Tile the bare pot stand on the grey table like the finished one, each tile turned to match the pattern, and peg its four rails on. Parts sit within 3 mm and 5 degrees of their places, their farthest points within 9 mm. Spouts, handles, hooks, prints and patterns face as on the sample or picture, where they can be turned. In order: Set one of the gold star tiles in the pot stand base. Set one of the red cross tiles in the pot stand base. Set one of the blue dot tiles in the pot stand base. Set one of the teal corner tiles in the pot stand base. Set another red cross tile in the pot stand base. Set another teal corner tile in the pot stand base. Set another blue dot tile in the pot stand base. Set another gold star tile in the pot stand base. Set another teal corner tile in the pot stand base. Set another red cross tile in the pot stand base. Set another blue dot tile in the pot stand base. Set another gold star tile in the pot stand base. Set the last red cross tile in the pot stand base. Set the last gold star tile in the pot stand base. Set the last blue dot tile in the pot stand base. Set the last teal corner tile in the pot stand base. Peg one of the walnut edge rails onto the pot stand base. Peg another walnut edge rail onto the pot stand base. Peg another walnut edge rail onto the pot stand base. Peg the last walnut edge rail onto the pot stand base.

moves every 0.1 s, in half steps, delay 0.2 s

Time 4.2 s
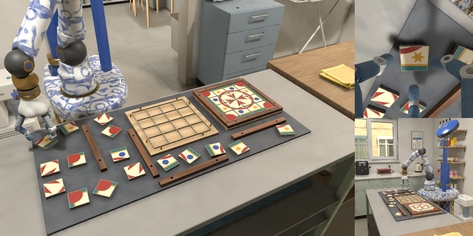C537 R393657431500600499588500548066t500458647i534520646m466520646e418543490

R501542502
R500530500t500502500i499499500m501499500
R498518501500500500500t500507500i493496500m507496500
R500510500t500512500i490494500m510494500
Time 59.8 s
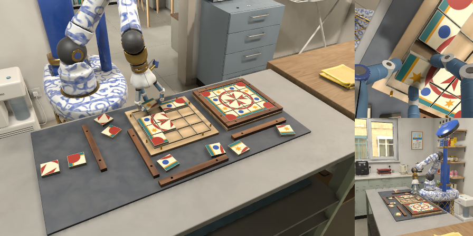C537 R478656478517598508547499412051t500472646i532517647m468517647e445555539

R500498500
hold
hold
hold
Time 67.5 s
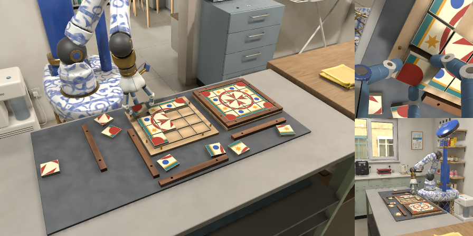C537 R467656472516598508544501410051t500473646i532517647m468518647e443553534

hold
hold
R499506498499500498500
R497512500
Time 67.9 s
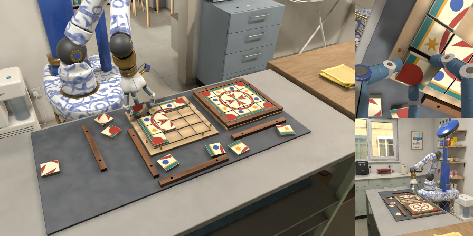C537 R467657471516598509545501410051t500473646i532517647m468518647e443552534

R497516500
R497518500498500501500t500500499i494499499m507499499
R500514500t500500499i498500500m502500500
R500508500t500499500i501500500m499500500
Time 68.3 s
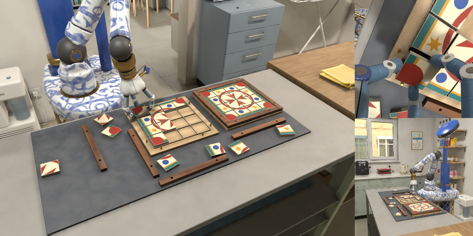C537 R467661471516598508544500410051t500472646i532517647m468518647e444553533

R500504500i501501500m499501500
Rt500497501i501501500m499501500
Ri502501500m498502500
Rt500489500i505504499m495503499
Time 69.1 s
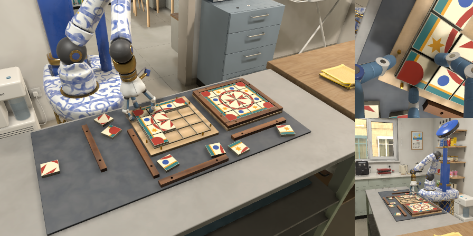C537 R467661471516598508545500410071t500459646i539522647m462522647e445553532

R500496500
R499478498m501499500
R496462495
R481468479498492501500e488490494
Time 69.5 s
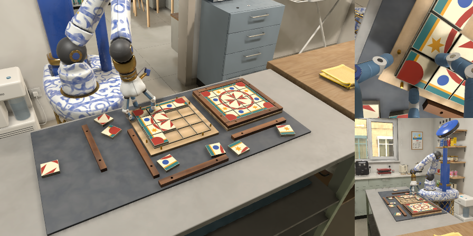C537 R467659471516598507545500410070t500458646i537522646m462522647e444552533

R460484457496482501500e495490468
R439494431494472502500e497486438
R424498415493464503500e496486418
R417500407492462506500e495490411
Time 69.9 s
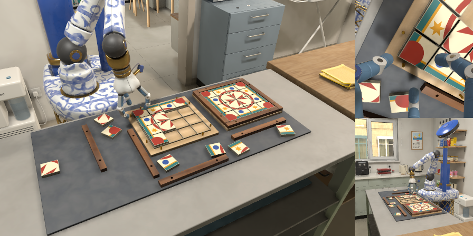C537 R457655460514599507559497419069t500458646i537522646m463521647e441550526

R416500406492462506500e496496413
R417500407492462506500e498502414
R417500407492460506500e498508414
R416500406492460506500e498514414
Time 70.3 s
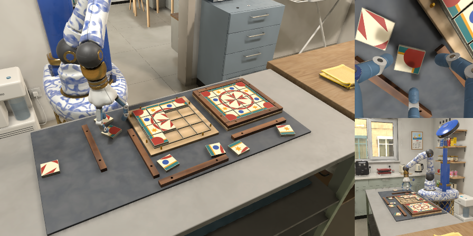C537 R441655442510599505577496437069t500458646i537522646m463521647e440548506

R416500406492462506500e495518414
R415500407492462506500e491522415
R419502409495462507500e486526416
R424506415495464507500e484530420
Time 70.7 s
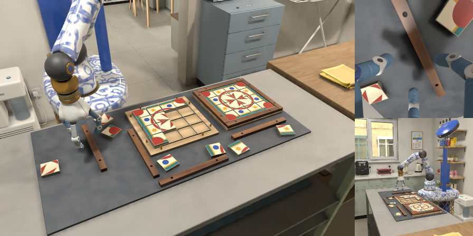C537 R422655421505600502593496463069t500458646i537522646m463521647e439552487

R433510423495468507500e483528429
R449512443495476504500e484524446
R467514462497484503500
R485508481
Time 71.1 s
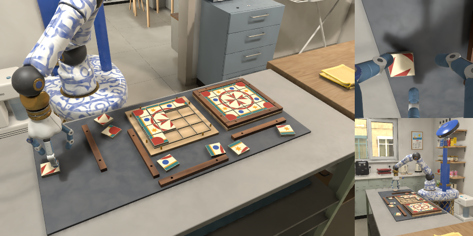C537 R407657404501600501599499487069t500458646i537522646m463521647e435558471

hold
R500500500
hold
R500504500
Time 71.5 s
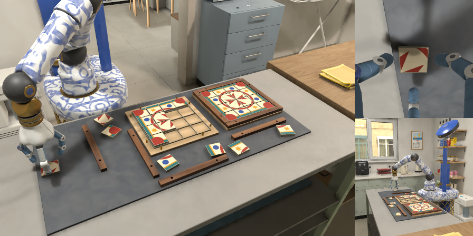C537 R406658402500600500599500489069t500458646i537522646m463521647e434560469

R502516499
R502530499
R500532500498500501500
R498526501t500503500i498498500m503499500
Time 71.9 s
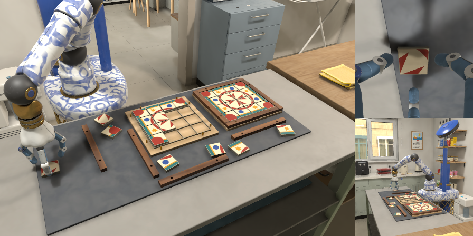C537 R406662402500600500599500489069t500458646i537522646m463521647e435561467

R500516500t500508500i493496500m508496500
R500510500t500512500i490494500m511494500
R500504500t500512500i490494500m511494500
Rt500498500i501500500m511494500
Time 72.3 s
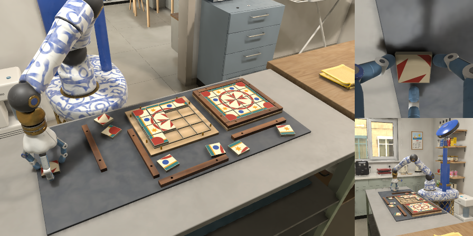C537 R406665402500600500599500489057t500464647i532519647m469518647e435562466

Rm511493499
Rt500506498i494495498m503498498
Rt500513497i488493497m502498497
Rt500512498m504498497
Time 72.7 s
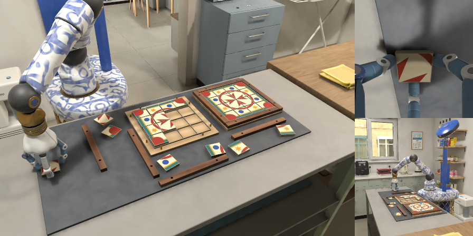C537 R406666402500600500599500489050t500464647i532520647m479512646e435562466

Rt500509498i490492497m506497497
Ri492490497
hold
hold
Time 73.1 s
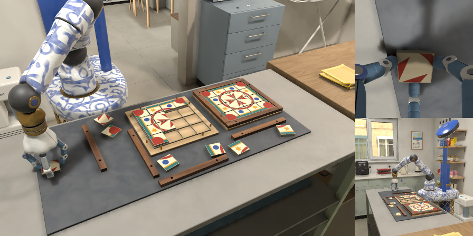C537 R406666402500600500599500489048t500466647i531521647m479513645e435562466

R500476500t500507498i492491498m503498499
R503454503i493492498m503499500
R522450518e509476539
R548456534498498501500t500506499i494492498m503499499e520474556
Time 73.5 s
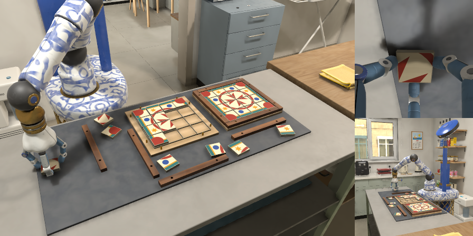C537 R406659402500600499599500489049t500465647i531521647m478513646e434560468

R574474551498498504500
R593492564499498506500m502499499
R599500569499498506500i494493498e531484580
R599500569e530488579
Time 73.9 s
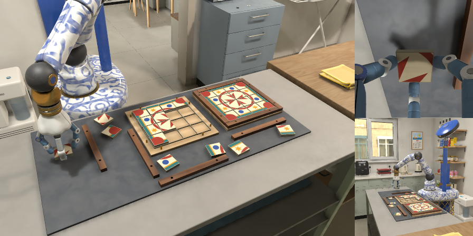C537 R421655413497600498599503490049t500465647i532520647m479513646e440554484

R599500569498498504500i494494498e526492577
R601500570499498506500e525498575
R601500570499498506500e522504572
R599498569e522508569
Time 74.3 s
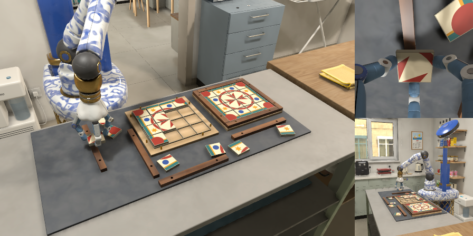C537 R443655428493600496599506491049t500465647i532520647m479513646e446552501

R599498569500498503500
R599500569498498504500
R599500569498498504500e524520558
R599500569500498503500e526526554
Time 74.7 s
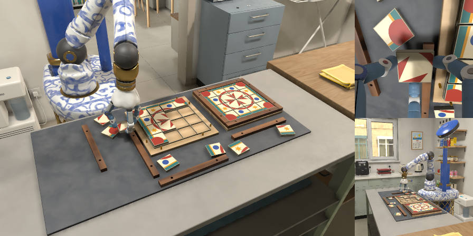C537 R467655446489599494599510492049t500465647i532520647m479513646e450555516

R599500569500498503500e526528548
R598500567498498504500e525530544
R591502562500498503500e523530535
R581502556500498503500e521530526
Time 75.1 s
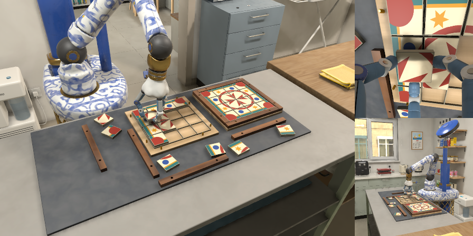C537 R486655459486599492599514493049t500465647i532520647m479513646e456561528

R560506542e519526518
R540510527500500500500
R520506512
R505502503
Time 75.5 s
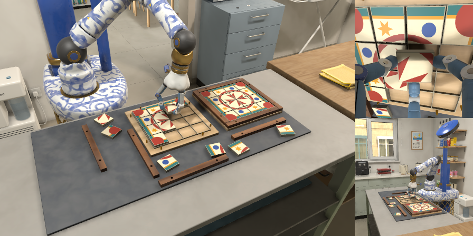C537 R500656469484598492599516494049t500465647i532520647m479513646e461567533

hold
hold
R499506496503500500500
R498512494504502502500
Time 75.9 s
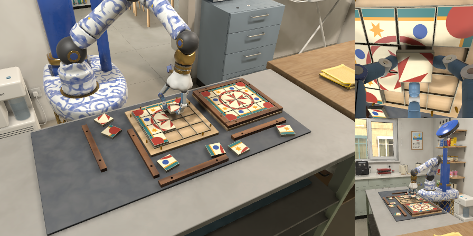C537 R500657470484598492599515494049t500465647i532520647m479513646e461567533

R498516494
R499518498t500505499i495496499m501499500
R500514500t500502500i498499500m501500500
R500508500t500499500i501500500m499500500
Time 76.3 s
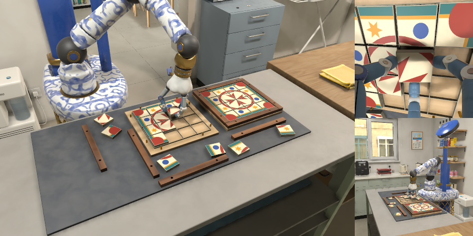C537 R500660469483598494598516493049t500465647i532521647m479513646e463569531

R499504498t500498500m499501500
Rt500498500i502500500m498501500
Rt500498500i502501500m497502500
Rt500495500i505503500m493504500
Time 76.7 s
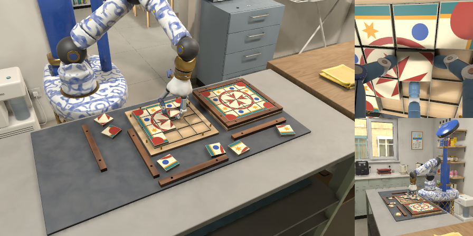C537 R500661469483598494598516493053t500463647i533521647m477514646e463569531

Rt500494499i509503499m488507500
Rt500496499i509503499m489506500
Ri508502499
Ri506502500
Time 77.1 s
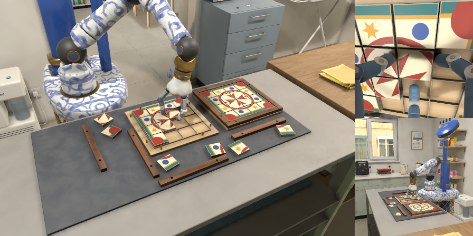C537 R500661469483598494598516493070t500457647i540524646m466521646e463569531

R498496501i504501500
R498478501m499500501
R500462497501496502500i498499500
R500468477503482500500i495498500
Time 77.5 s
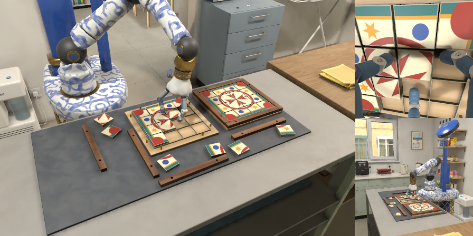C537 R500658469483598494598516494075t500457646i545525646m463522646e462568531

R496482454507462499500i493497501e498488463
R495494430512442498500i494497501e501490440
R494498413513426497500e501490422
R492500404513420494500i498499500e498492414
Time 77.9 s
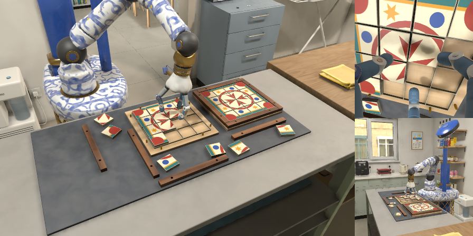C537 R499655457486599495595515528070t500457646i538522647m463521647e461565523

R490500405512420496500e495496414
R491500407509418495500e493502415
R493498405509418492500e492506417
R493500405508418494500e489512416
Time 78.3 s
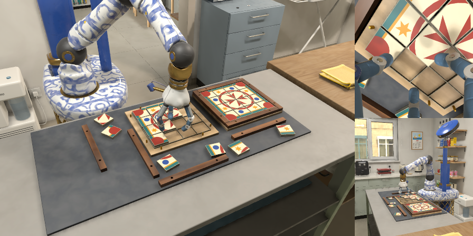C537 R498655439491600497567508574069t500457646i537521647m463521647e461565504

R491502407506420495500e487518418
R492506414505426493500e487522423
R494512425504434492500e489524432
R496514444502450493500
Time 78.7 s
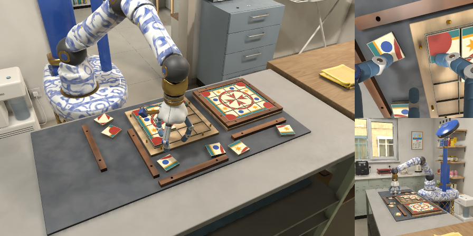C537 R497655419496600499514501599069t500457646i537521647m463521647e459569485

R497510461500466497500
R498504481499482498500
R499502496
R500500500
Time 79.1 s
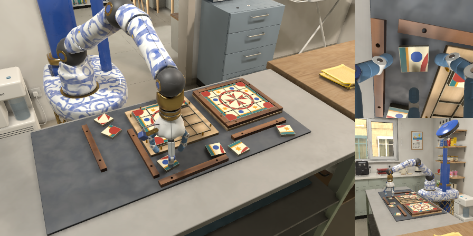C537 R496658409499600500485500599069t500457646i537521647m463521647e457573477

hold
R500502500
R498510504
R499518508502502499500
R499520506
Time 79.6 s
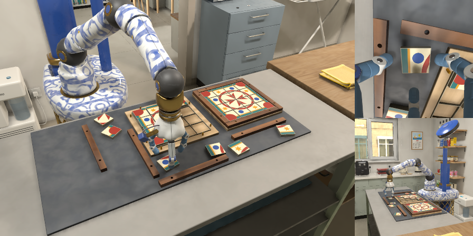C537 R496659410500600500486500599069t500457646i537521647m463521647e457573477

R500518500
R500520500
R500520500t500503500i497498500m503498500
R500516500t500508500i493496500m508495500
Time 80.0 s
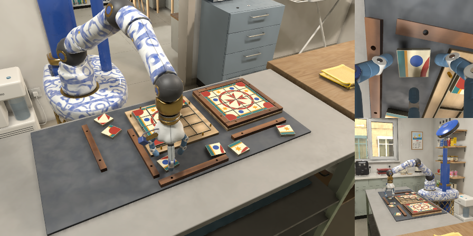C537 R496663410500600500486500599069t500457646i537521647m463521647e458574476

R498510501t500512500i489494500m511494500
Rt500512500i489494500m511494500
R500500500t500499500i501500500m511493500
Rt500501499i498497499m508495500
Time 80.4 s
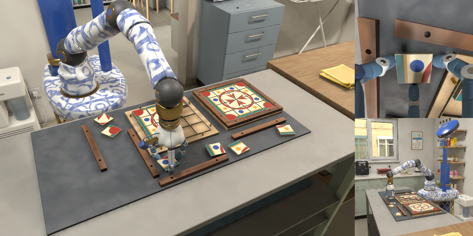C537 R496665410500600500486500599053t500464647i531520648m473516647e458575476

Rt500507498i493493497m503498498
Rt500512497i487491496m505497496
hold
Rt500509498i489492497
Ri490491497
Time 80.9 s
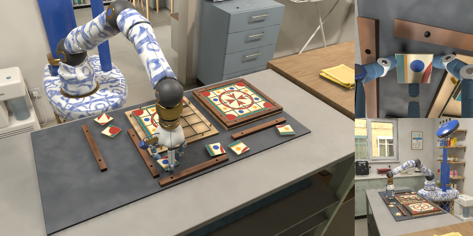C537 R496666410500600500486500599051t500465647i531520647m476514646e458575476

hold
hold
R500476500t500508498i491491497m505498498
R501454504i492492497m504498499
R502450522503504500500t500507498m503499499
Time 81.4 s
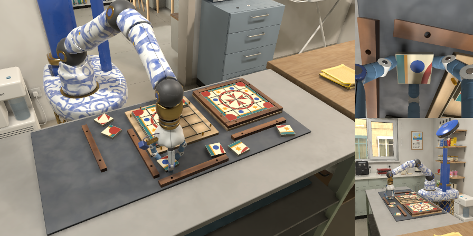C537 R496665410500600500486500599051t500465647i531520647m476514646e458574476

R507458543508510504500i493492498
R513472567511514507500e508484535
R515488583515516509500m502499499e511488540
R518496589515516509500i493492498e510492535
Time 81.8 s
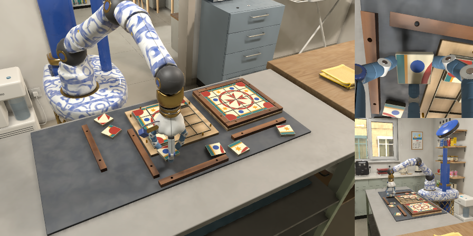C537 R498655419498600505493495600051t500465647i531520647m476514646e457569482

R515502586515516509500t500506499e510494531
R510506566513514507500m502499500e508498522
R507508541509508505500
R504506517
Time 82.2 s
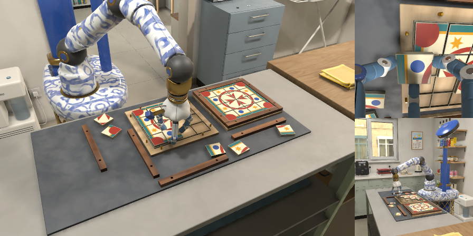C537 R500655436493599515504486599051t500464647i531520647m476514646e459567489

hold
hold
hold
R498506501498498501500
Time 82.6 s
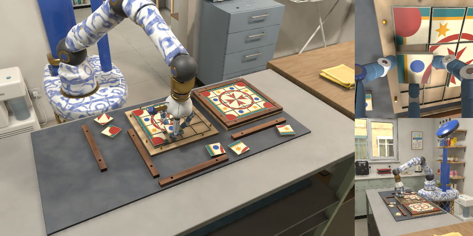C537 R501656440492598518506483598052t500464647i531519647m476514646e459568489

R497514500497496503500
R499518498497498503500
R499520498t500505499i495494499m501500500
R498516501t500502500i498498500
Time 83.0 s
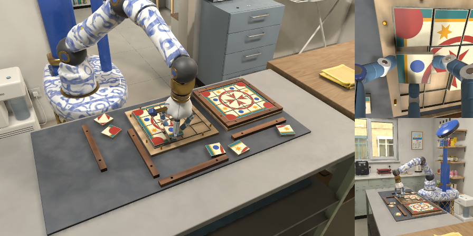C537 R501659440490598516505484599052t500464647i531519647m476514646e460569490

R500508500t500499500i501500500m499500500
R500502500t500499500i501500500m499501500
Rt500498500i502501500m498501500
Rt500498500m497502500
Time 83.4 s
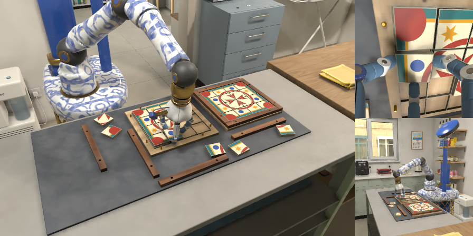C537 R501661440490598516505485599054t500463647i533520647m475515647e461570489

Rt500495500i505502500m493504500
Rt500495499i505502499m490506500
Rt500497499i502500499
hold
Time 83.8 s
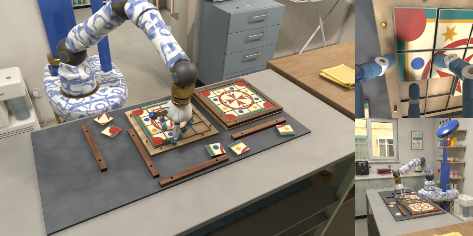C537 R501661440490598516505485599067t500458647i537522647m467520647e461570489

hold
R500478500m499500500
R497460497
R481468479497504500500
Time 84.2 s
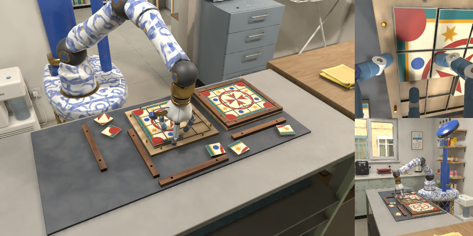C537 R501658440490598516505485599069t500457646i537521647m464521647e460569490

R463484458497508500500
R443492436494512499500e487496477
R430498420493514498500e485498471
R424500415493516498500e481500461
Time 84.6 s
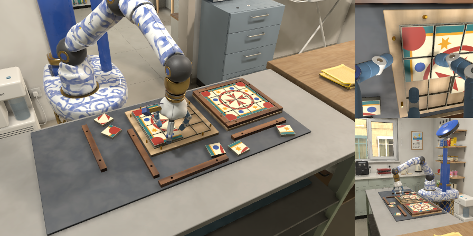C537 R493654431491599514511487599069t500457646i537521647m464521647e457567487

R424500412492518499500e479502458
R424500412492518499500e479506455
R422498414492516499500e478510454
R422498414493516498500e477514452
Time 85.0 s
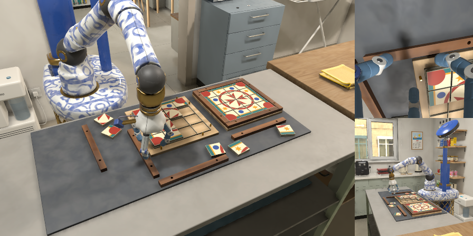C537 R475655409495599509525493597069t500457646i537521647m464521647e452567477

R425498414492516496500
R425498414490518498500
R425498414493518498500
R430498420493516498500
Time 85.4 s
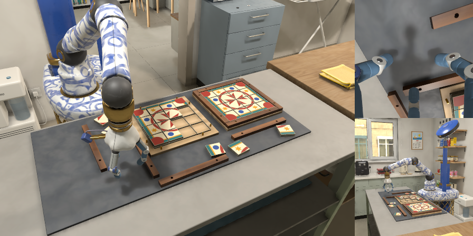C537 R458654389497600504537497593069t500457646i537521647m464521647e446571466

R439498431493512498500e472526456
R454496450495510497500e479522468
R470498465496508498500
R485500481
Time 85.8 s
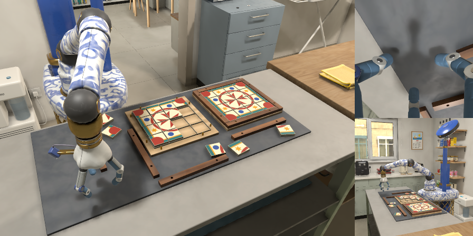C537 R447654375500600501545499589069t500457646i537521647m464521647e440577455

R496500495
hold
hold
hold
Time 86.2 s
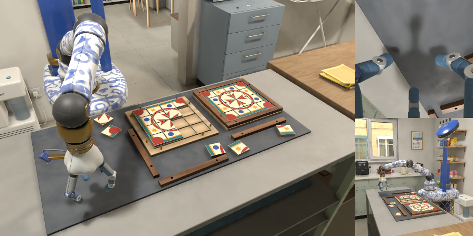C537 R445654374500600500546500589069t500457646i537521647m464521647e439578454

B500503500
B500508500
B500514500
B500520500
